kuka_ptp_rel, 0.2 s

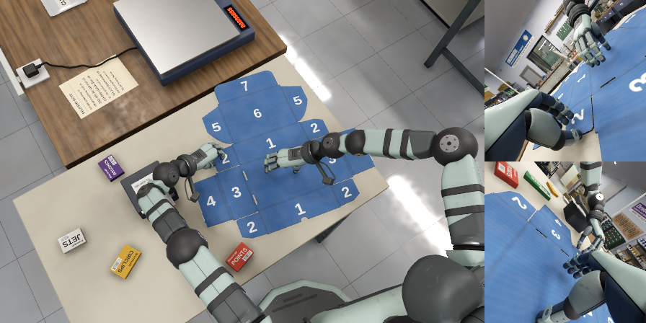R joints 101 22 46 88 3 -11 -85, 530 -2 21, 6 15 -99, 31 94 16, 74, tips 13 -5 104, 18 82 105, 3 82 105, -10 82 102. L joints 84 21 10 33 -64 -28 -42, 620 169 19, 12 -38 -92, -40 83 -40, 17, tips 12 -23 105, 18 -53 105, 3 -53 105, -10 -53 102. Torso joints 744. Base. Camera 148 282 1210, 35 -14 -93, -32 -95 3

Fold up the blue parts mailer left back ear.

R: PTP_REL {A1 -0.11, A2 0.04, A3 -0.06, A4 -0.15, A5 -0.09, A6 -0.12, A7 -0.08}
R: GRIP(59.2)
R: SET_thumb({thumb_x 0.0, thumb_y 1.3, thumb_z 0.3})
L: PTP_REL {A1 0.52, A2 -0.32, A3 -0.90, A4 0.88, A5 0.02, A6 0.92, A7 -0.05}
L: GRIP(3.2)
L: SET_thumb({thumb_x 0.1, thumb_y -1.0, thumb_z 0.1})
